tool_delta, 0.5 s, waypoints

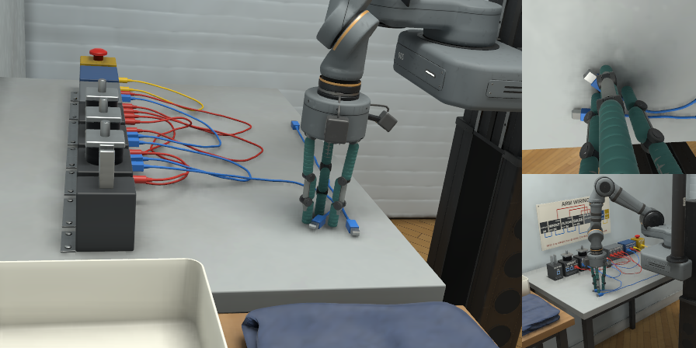R 146 479 1053, 0 100 0, -84 0 55, 32. Base. Camera 495, 4 37 93, 99 -10 0

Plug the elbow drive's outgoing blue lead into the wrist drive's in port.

R500500500500500500483 B500499500
